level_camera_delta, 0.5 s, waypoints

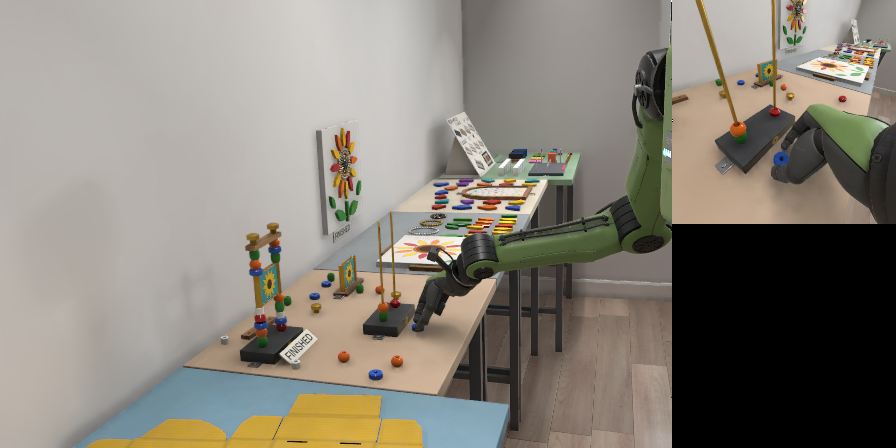R 138 533 1389, -50 87 1, 2 0 100, 17, tips 15 25 125, 15 69 126, 7 44 75, -10 40 66. Base. Camera 554, -1 22 97, 100 6 0

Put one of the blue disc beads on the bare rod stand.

R501507500500499500483t500509499i501489498m500500499r500501499 B500500500
